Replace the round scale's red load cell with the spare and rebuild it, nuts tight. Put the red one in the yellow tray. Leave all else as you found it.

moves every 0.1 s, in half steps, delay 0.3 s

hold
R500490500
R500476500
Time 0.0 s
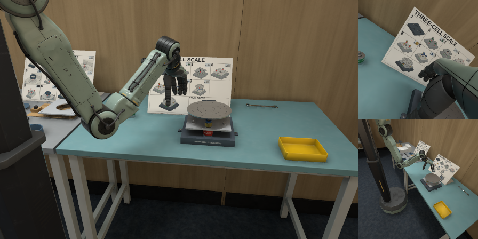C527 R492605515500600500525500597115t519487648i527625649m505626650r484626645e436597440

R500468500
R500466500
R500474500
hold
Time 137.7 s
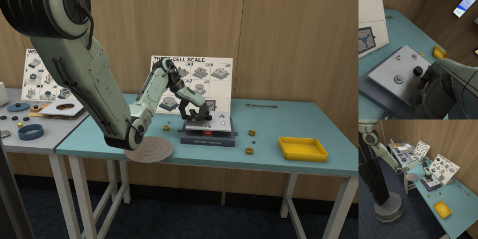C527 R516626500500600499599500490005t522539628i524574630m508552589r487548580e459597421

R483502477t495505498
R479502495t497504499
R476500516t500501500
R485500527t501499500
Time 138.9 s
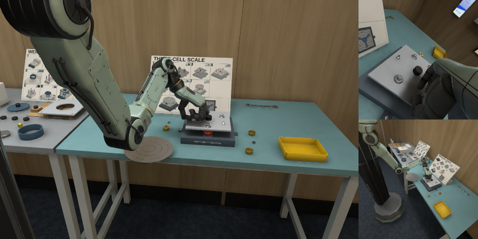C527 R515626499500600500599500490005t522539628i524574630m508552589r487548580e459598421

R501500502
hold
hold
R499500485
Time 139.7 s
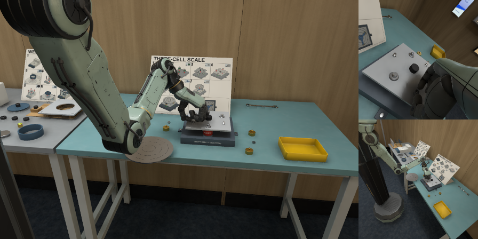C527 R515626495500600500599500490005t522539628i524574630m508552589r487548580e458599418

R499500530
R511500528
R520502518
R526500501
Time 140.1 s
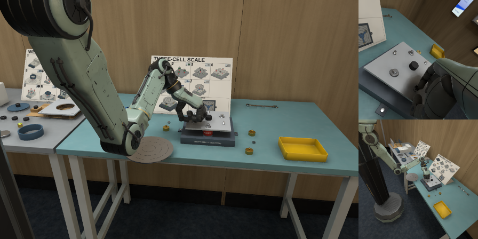C527 R512626496500600500599500489006t522539628i523576631m508552589r487548580e457599418

R524500484
R513498473
R502500467
R492502469t495504499
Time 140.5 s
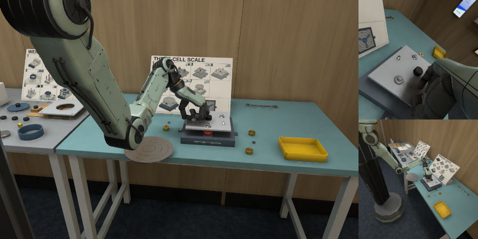C527 R516626500500600499599500490005t522539628i524574630m508552589r487548580e459597421

R486504475t493505498
R491502499t496505498
R495500521t500501499
R498500522t501499500
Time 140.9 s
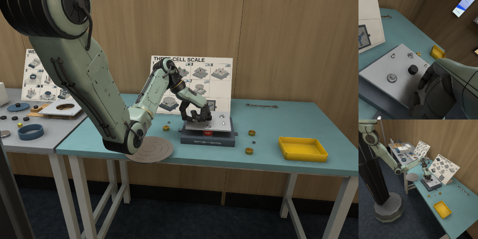C527 R516626495500600500599500490008t524536629i524574630m508552589r487548580e459599418

Rt502498501
hold
hold
R500504500501472497500
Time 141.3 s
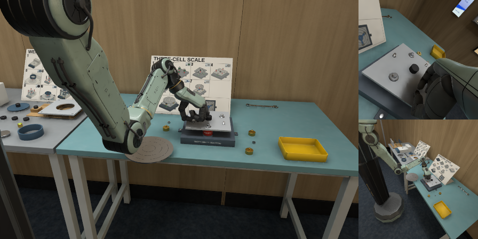C527 R515626497500600500599500490005t521539628i524574630m508552589r487548580e458599419

R500508500500446494500t500502500i500498500
R499504498500460496500t500505500i501495500
R499500498
Rt500499500i500495500
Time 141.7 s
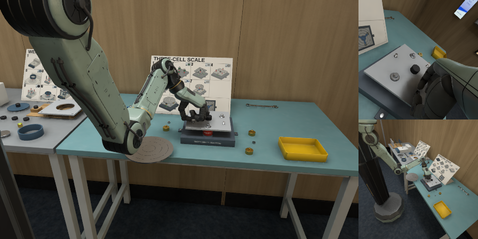C527 R515626497501600500600499498006t522538629i524574630m508552589r487548580e458600417

Rt500499499i500499500
Rt500502498i500498498m500500499r500501498
Rt501504498i501498498m500500496r500500496
Rt501505499i501497499
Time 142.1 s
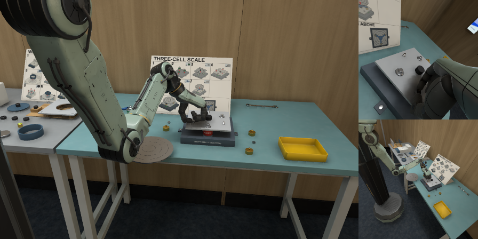C527 R515627497503600500599497516001t522541629i524570631m508552589r487548580e457602412

Rm500500496r500500496
Rt500503499i500497499m500500496r500500497
R502500499500494500500m500500496r500500497
R502500499500468500500m500500496r500501497
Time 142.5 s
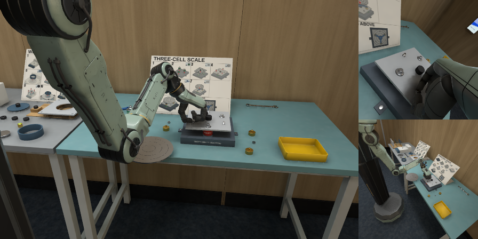C527 R515627497503600500599497516001t522541628i525569630m508552586r487548577e457602412

R503500501500440500500
R503500501500428500500m500500497r500501497
R503500501500428500500
R503500501501430502500m500501498r500501498
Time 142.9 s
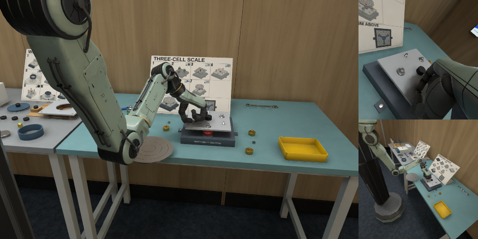C527 R515627497503600500597497526001t522541628i524569630m508552582r487549573e457603410

R501500502503430501500
R501500502503430501500
R500500500501430502500
R501500502501428502500
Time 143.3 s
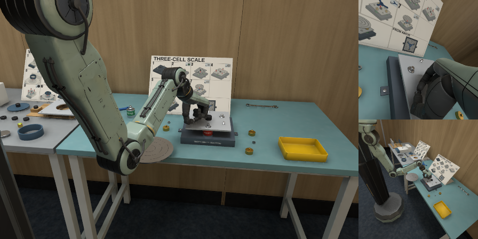C527 R515627497502600501574498567001t522541628i524569630m508553579r487550570e459605403

R501500502501426502500
R501500502501424502500
R501500502501422502500
R499500503501420502500
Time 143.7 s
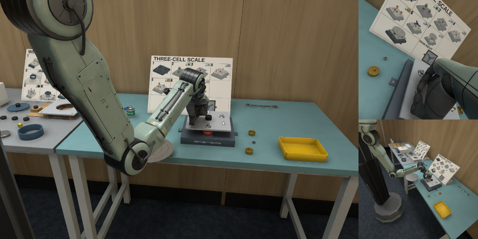C527 R516627498501600502523498597001t522541628i524570630m508553578r487550569e465604403

R499500503501416502500
R498500501499414503500
R498500501498414501500
R498496501498430501500
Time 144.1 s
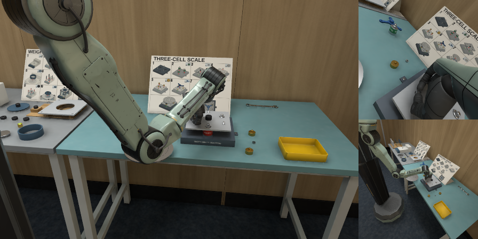C527 R515627498500600502465498594001t522541628i524570630m508553578r487550569e476598410

R498492501499464503500
R499488498
R499486498
R500486500500500500500
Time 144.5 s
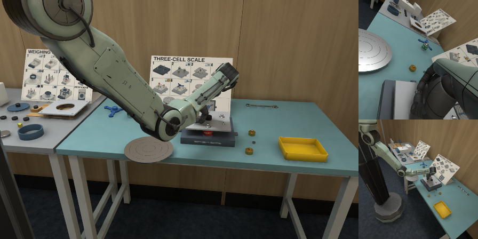C527 R515627499499600501418498557001t522542628i524570630m508553578r487550569e487587422

R501486502
R500490500
hold
hold
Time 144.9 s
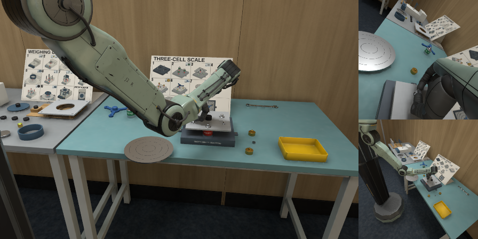C527 R515625498498600501415497553001t522542628i524570630m508553578r487550569e488585424

R500500500
hold
hold
R481490501500514500500
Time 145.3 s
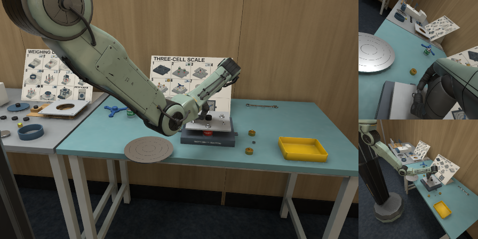C527 R515623498498600501415498553001t522542628i524570630m508553578r487550569e489585424

R460480501500530500500
R442482501499542498500
R436490501499550498500
R436496501500554500500
